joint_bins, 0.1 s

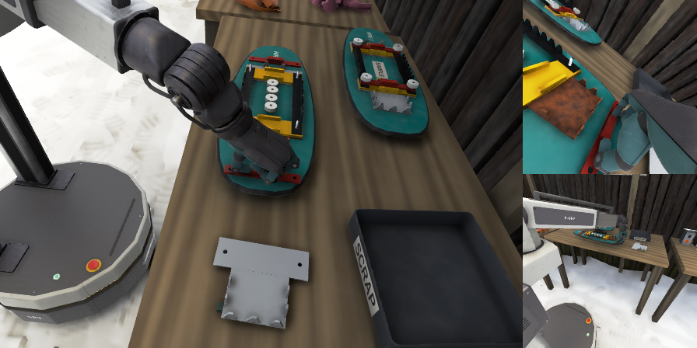R joints 27 80 140 23 -51 -36, 701 -247 889, -3 5 -100, 100 1 -3, 20, tips 16 20 106, 17 76 105, 7 33 70, -8 29 66, -17 31 57. Torso joints 693. Base. Camera 684 -661 1338, 3 68 -73, 99 7 10

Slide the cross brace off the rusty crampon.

128 128 128 128 128 128 58 128 128 128 128 128 128 128 128 128 128 128 128 128 128 128 128 128 128 128
